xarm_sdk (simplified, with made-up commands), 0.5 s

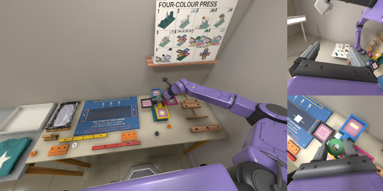R 570 -198 992, 40 40 -82, 71 -71 0, 51. L 215 253 1434, 14 -97 20, 0 -20 -98, 94. Base. Head -8 49. Camera 128 -11 1540, 65 -10 -75, -15 -99 0
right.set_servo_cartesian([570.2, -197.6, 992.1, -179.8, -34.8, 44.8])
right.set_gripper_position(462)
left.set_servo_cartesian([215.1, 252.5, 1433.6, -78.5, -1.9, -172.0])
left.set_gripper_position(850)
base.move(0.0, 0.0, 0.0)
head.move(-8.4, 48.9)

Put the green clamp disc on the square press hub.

right.set_servo_cartesian([580.2, -203.2, 989.8, -180.3, -35.1, 43.6])
right.set_gripper_position(374)
left.set_servo_cartesian([214.6, 252.5, 1433.7, -78.5, -1.8, -172.1])
